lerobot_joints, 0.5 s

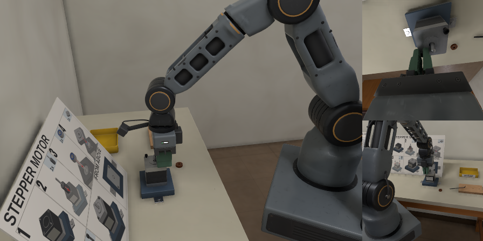R joints -23 25 111 0 45 -11, 451 169 99, 0 0 -100, 56 -83 0, 7. Torso joints 519. Base. Camera 138 733 560, 37 -80 -47, -91 -42 -1
{"j1.pos": -23.3, "j2.pos": 24.9, "j3.pos": 110.6, "j4.pos": 0.0, "j5.pos": 44.6, "j6.pos": -10.8, "grip.pos": 7, "t1.pos": 519.5, "forward.pos": 0.0, "left.pos": 0.0, "turn_left.pos": 0.0}

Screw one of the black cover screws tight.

{"j1.pos": -23.3, "j2.pos": 24.8, "j3.pos": 110.6, "j4.pos": 0.2, "j5.pos": 44.7, "j6.pos": 57.0, "grip.pos": 0, "t1.pos": 519.5, "forward.pos": 0.1, "left.pos": 0.0, "turn_left.pos": 0.0}
